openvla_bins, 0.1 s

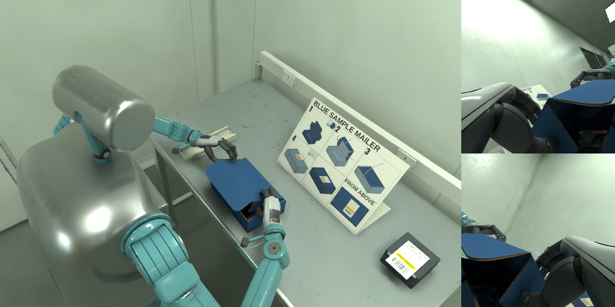R 102 160 1196, -22 -11 97, 28 -96 -4, 36, tips 15 21 124, 22 72 125, 4 72 125. L -12 32 1318, 59 80 11, -72 46 51, 34, tips 15 -22 124, 21 -72 125, 4 -71 125. Base. Camera 1093, 0 -69 -72

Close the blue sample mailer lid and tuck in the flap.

129 128 126 126 127 132 87 127 126 128 128 129 128 128 128 128 128 128 128 128 128 128 86 128 129 128 128 128 128 128 128 128 128 128 128
